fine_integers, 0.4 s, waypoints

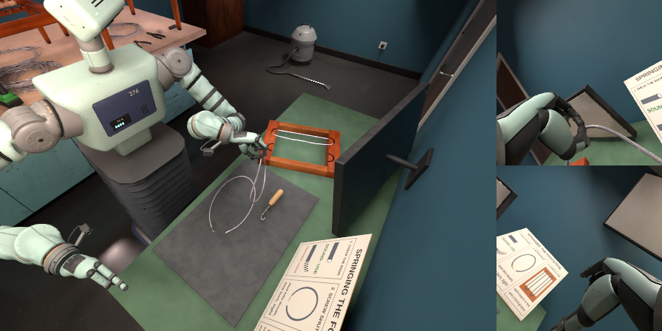R 483 -318 264, 70 18 -70, 67 18 72, 59, tips 13 -10 103, 13 86 105, 5 37 62. L 520 160 306, 59 16 -79, -62 -53 -57, 0, tips 14 -32 92, 16 -43 93, 6 -38 53. Base. Camera 792 -250 834, -41 51 -76, 77 63 1
48255,-31838,26365,15369,19978,8447,5932,1294,-1031,10298,1279,8636,10469,548,3687,6196,52035,15995,30564,-23313,11917,-6603,0,1384,-3231,9190,1597,-4302,9283,560,-3802,5281,0,0,0

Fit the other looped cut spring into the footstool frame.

48381,-31993,26365,15433,19928,8520,5866,1325,-1005,10348,1273,8913,10348,549,3705,6140,52161,15840,30564,-23296,11937,-6565,149,1852,-5677,7154,2163,-2063,7065,560,-3803,5273,-2666,6288,-411
